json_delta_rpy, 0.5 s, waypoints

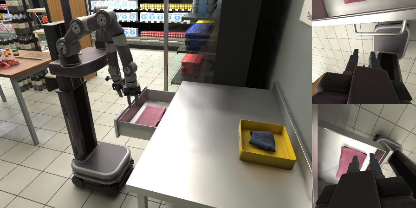R 443 -196 931, 0 0 -100, -84 -54 0, 30. L 234 69 850, 1 34 -94, -27 -91 -33, 30. Base. Camera 932 -1202 1533, -29 83 -48, 95 31 -2

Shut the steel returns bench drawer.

{"right": {"position": {"x": 0.2, "y": 0.3, "z": -0.2}, "rotation": {"roll": 0.0, "pitch": 0.1, "yaw": -0.2}}, "left": {"position": {"x": -6.8, "y": -8.2, "z": -11.1}, "rotation": {"roll": 0.3, "pitch": -2.1, "yaw": 3.0}}, "base": {"forward": 0.0, "left": -0.1, "turn_left": 0.0}}
